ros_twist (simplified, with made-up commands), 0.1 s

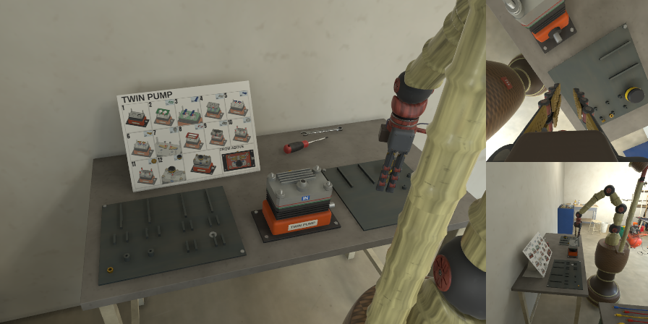R 467 -92 935, 0 1 -100, 92 -39 -1, 28. Base. Camera -275 417 1582, 80 -12 -59, -15 -99 0

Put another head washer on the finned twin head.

twist: {linear: {x: 0.006, y: -0.218, z: -0.098}, angular: {x: 0.00, y: -0.02, z: -0.38}}
gripper: {position: 0.028}
cmd_vel: {linear: {x: 0.000, y: 0.000}, angular: {z: 0.00}}
